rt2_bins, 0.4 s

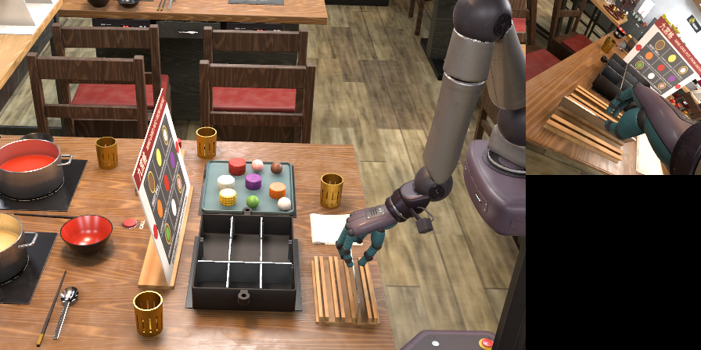R 413 152 95, 13 0 -99, 99 0 13, 12, tips 15 34 124, 24 60 125, 7 61 125, -10 41 66, -22 39 60. Base. Camera 647 1340 1060, -2 -84 -54, -100 1 3

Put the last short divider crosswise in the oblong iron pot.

0 130 127 108 129 127 126 224 128 128 128 128 128 128 128 128 128 128 128 128 128 128 128 128 128 128
